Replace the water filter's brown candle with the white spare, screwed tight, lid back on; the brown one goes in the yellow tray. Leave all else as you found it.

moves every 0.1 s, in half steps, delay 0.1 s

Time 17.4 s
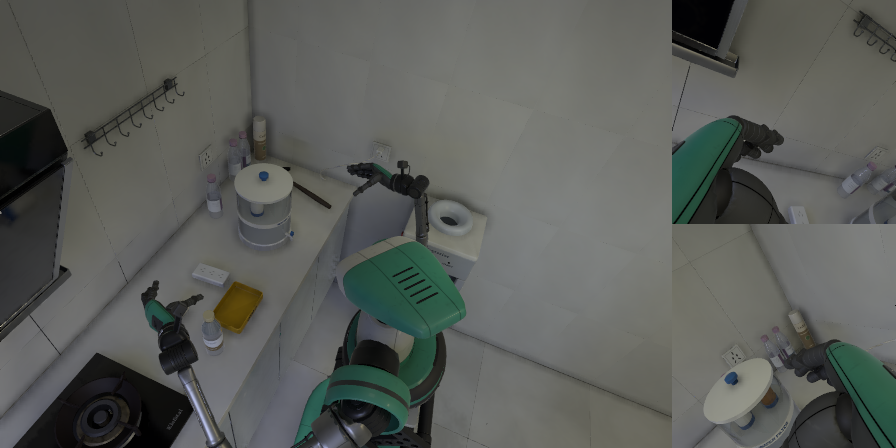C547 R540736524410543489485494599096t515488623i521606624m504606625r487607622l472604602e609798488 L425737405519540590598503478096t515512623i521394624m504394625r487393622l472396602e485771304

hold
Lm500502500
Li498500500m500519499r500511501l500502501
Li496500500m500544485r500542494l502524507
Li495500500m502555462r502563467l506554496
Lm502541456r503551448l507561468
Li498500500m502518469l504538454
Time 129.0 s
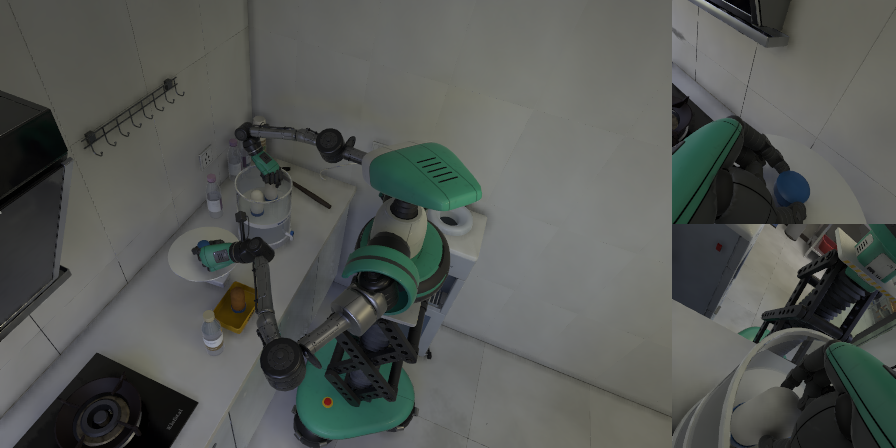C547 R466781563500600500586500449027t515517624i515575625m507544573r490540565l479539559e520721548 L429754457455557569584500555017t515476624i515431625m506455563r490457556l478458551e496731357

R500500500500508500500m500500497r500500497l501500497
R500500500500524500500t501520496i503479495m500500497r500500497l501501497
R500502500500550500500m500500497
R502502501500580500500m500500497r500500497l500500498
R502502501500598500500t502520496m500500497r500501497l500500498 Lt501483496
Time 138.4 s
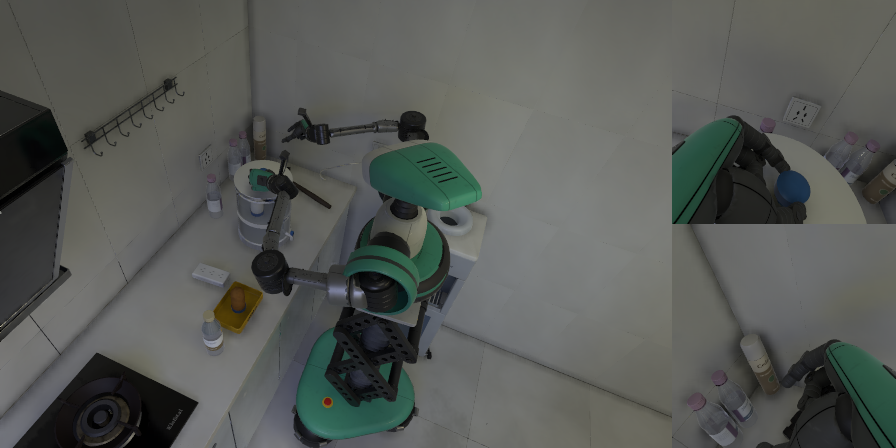C547 R478754604425564516521500598038t515510625i515583625m507544574r490540566l479539560e593719583 L462759552503555584600501496017t515476624i515431625m506455563r490457556l478458550e483739426

L501502498
L501506496
L499510496
L499512497
L500512500
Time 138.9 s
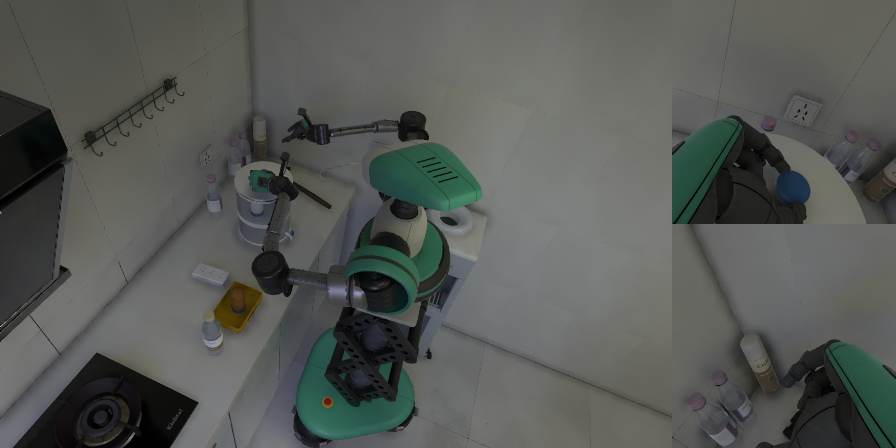C547 R478754604425564516521500598038t515510625i515583625m507544574r490540566l479539560e593719583 L462761552503555584600500496017t515476624i515431625m506455563r490457556l478458550e483740425

L502510501
hold
L501502498
hold
hold
Lt501487497i501513497
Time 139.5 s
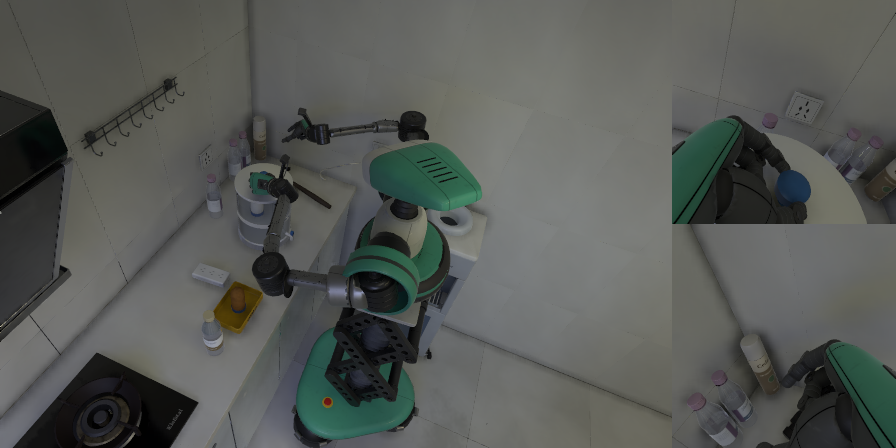C547 R478754604425564516521500598038t515510625i515583625m507544574r490540566l479539560e593719583 L462763552503555584600501496017t516476624i516431625m506455563r490457556l478458550e483741425

Lt500496499i500504499
Lt500501500i500499500
Lt500501500i500499500
Lt500501500i500498500
Lt500502500i500498500
Lt500506500i501495500m500500502r500501501l500501501
Lt499511500i500490500m500501505r500501502l501503503
Lt500512500i500488500m500500506r500502506l500501504
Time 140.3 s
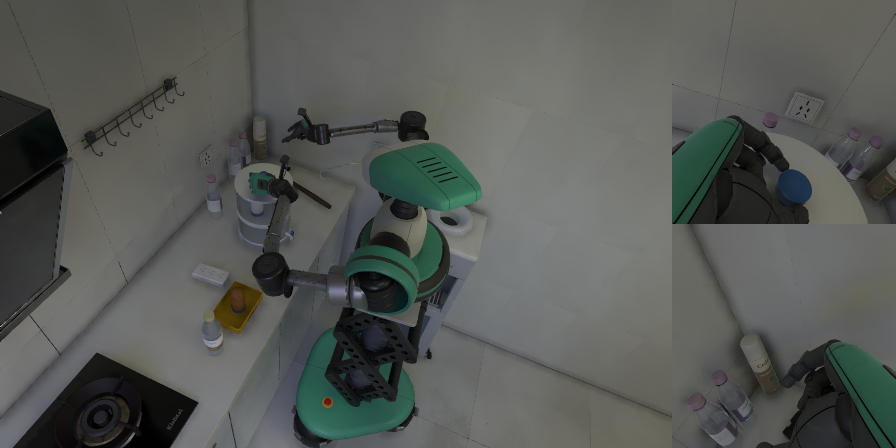C547 R478754604425564516521500598038t515510625i515583625m507544574r490540566l479539560e593719583 L462763552503555584600501496023t516480624i515427626m506455563r490457556l478458551e483741425

Lt499509500m500500506r500501504l500501503
Lm500500506r500502506l501500506
Lm500501505r500501505l501501504
L500498500l501500504
L499490491r500500502l500500502
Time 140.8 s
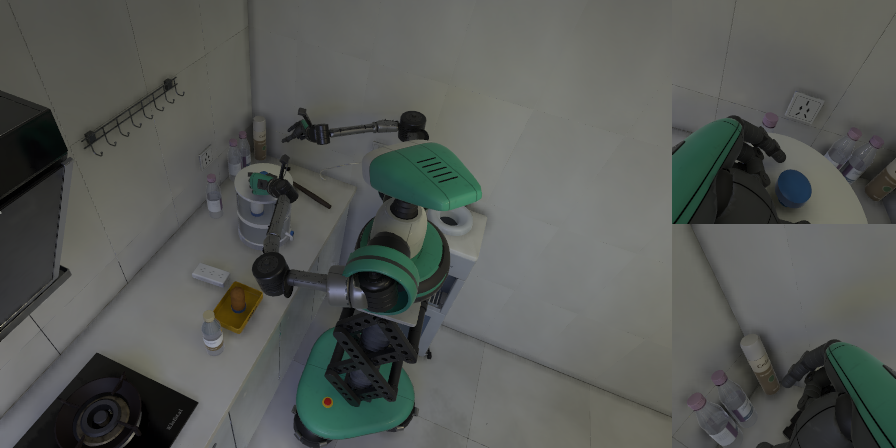C547 R478754604425564516521500598038t515510625i515583625m507544574r490540566l479539560e593719583 L462763552503555584600501496041t515492625i515415626m506456574r490460564l479461558e483741425

L500482483
L500474472
L503468463
L514460445
L525456431
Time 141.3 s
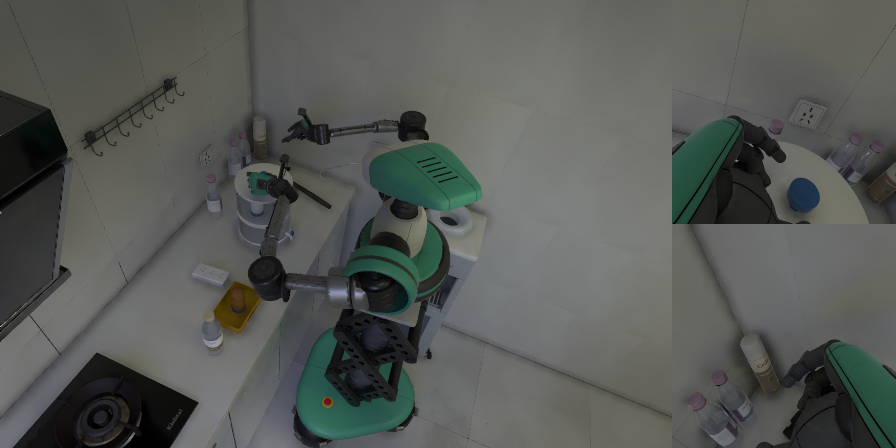C547 R478754604425564516521500598038t515510625i515583625m507544574r490540566l479539560e593719583 L462758546503555584600501496041t515492625i515415626m506457574r490460566l479461560e481739420

L529456426
L530458430
L526466441501502498500
L520474456
L511486476
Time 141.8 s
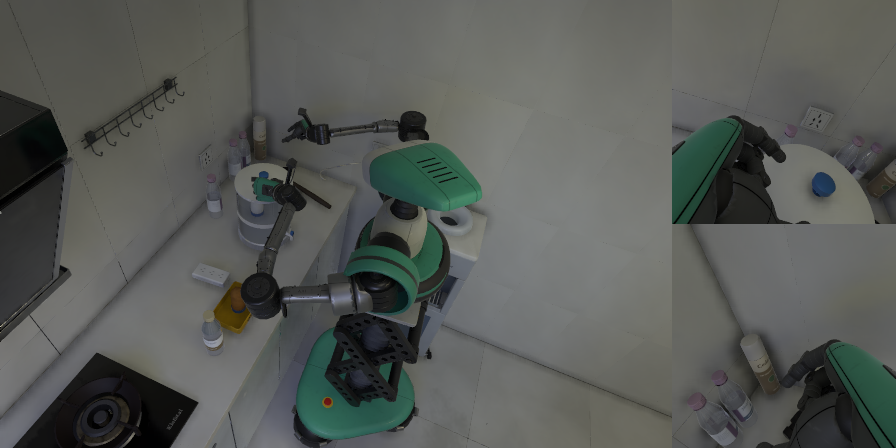C547 R478754604425564516521500598038t515510625i515583625m507544574r490540566l479539560e593719583 L470747527504554584600500496041t515492625i515415626m506457574r490460566l479461560e479735404

hold
L500500500
hold
hold
hold
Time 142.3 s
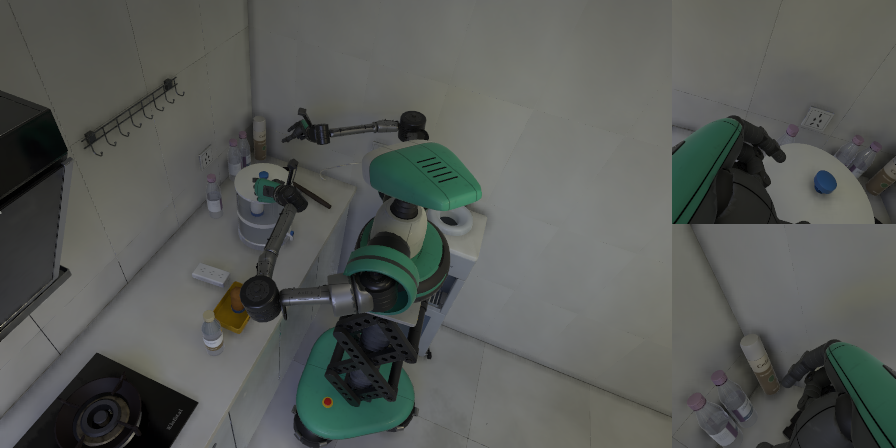C547 R478754604425564516521500598038t515510625i515583625m507544574r490540566l479539560e593719583 L470745525504555584600500495041t515492625i515415626m506457574r490460566l479461560e479734401

hold
hold
hold
hold
hold
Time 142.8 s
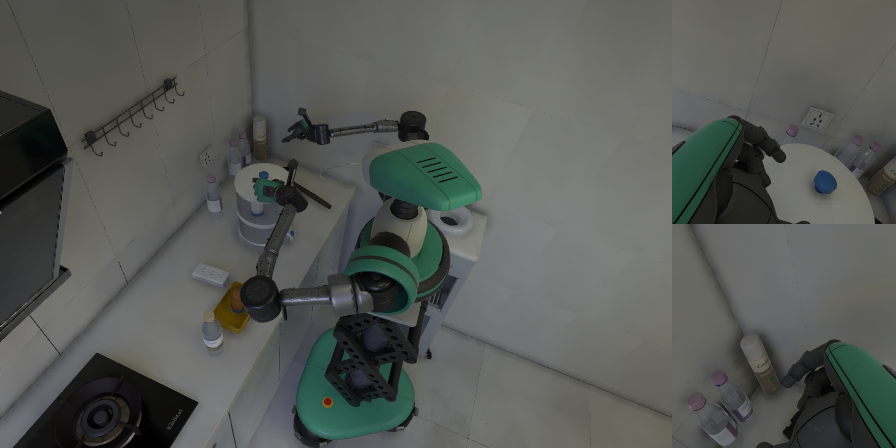C547 R478754604425564516521500598038t515510625i515583625m507544574r490540566l479539560e593719583 L470745525504554584600500495041t515492625i515415626m506457574r490460566l479461560e479734401

done
